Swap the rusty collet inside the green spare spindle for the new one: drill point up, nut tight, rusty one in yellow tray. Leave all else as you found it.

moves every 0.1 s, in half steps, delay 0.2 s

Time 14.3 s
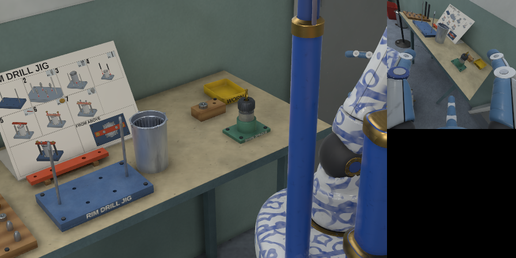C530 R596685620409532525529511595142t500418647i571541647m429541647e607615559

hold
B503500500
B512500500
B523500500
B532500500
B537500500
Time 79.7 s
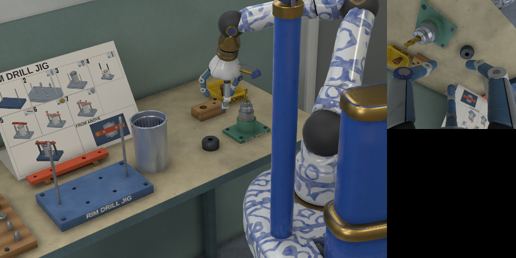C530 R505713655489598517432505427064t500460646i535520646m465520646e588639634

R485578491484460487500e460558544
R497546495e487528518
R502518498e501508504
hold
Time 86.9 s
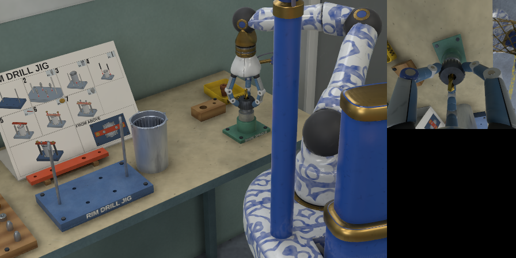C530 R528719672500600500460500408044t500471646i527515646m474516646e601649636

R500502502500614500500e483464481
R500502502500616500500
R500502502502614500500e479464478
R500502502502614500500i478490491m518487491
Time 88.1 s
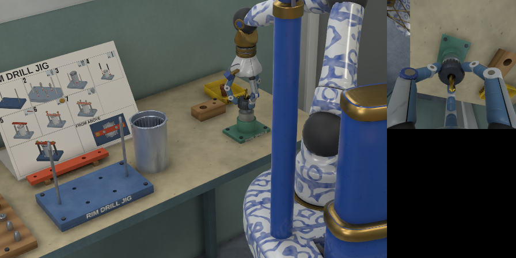C530 R528720671500600500483500599044t500470646i527515646m474515646e585626621

R500502500502614500500
R500502500502614500500e468482483
R500502500500614498500
R500502500500614498500
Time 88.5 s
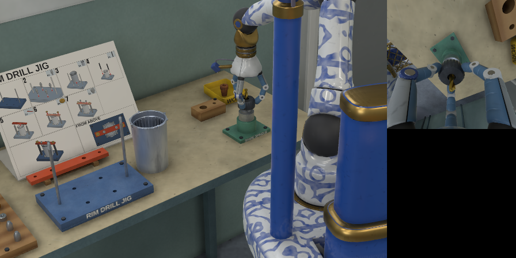C530 R528720671500600500563500577044t500470646i526515645m473514646e578621617

R500502500500614500500e472490485
R500502500500614500500
R500502500500610498500
R500502500500602498500
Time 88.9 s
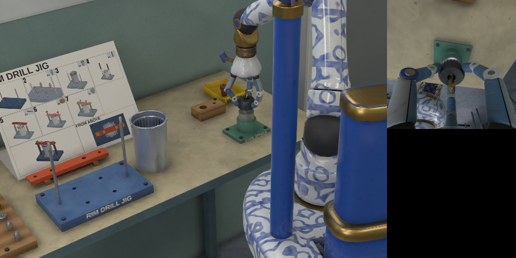C530 R528720671499600500600501504044t500470646i526515645m473514646e572619614

R500502500500586500500e487496496
R500502500500552500500
Rt500517493i481488492m521488491
hold
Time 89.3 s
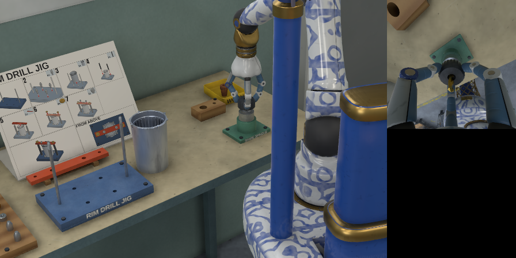C530 R528720672499600500584500446044t500470646i526516645m473515646e568617612

hold
Rt500508497i490494496m511494496
Rt500499500i499500500m500499500
Ri501500500m499500500
R500502500500492500500t500498500i501501500m499501500
R500502500500462500500t500498500i501501500m499501500
R500500500500428500500t500497500i502501500m498501500
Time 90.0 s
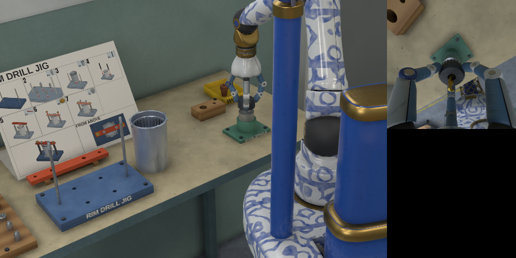C530 R528720672500600500584500445048t500469646i527516646m472516646e568617612

R500498500500404500500t500495500i505502500m495503500
R500498500500392500500i506502500m495504500e526510514
R500500502500386500500t500496500i504502500m497503500
R502500502500384500500m499501500
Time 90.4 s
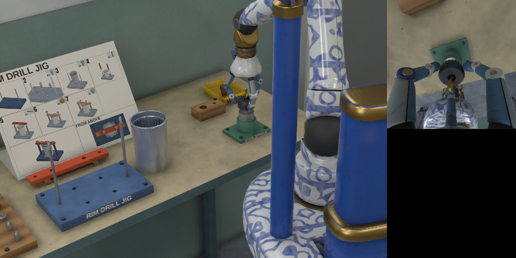C530 R528720671500600500600500498055t500464646i531518646m468517646e572618614

R500498500500384500500t500499501i500500501e532514517
R500500500498384500500
R502500500498384500500
R500500500500386500500e533520520
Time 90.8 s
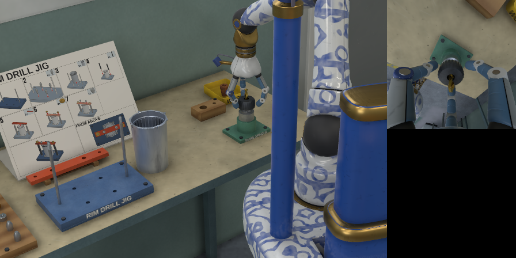C530 R528719672500600500566500575061t500462646i534520646m466519646e578621618

R500500500500386500500
R500500500498384500500e536528524
R498500500498384500500
R500500500498386500500e536532526
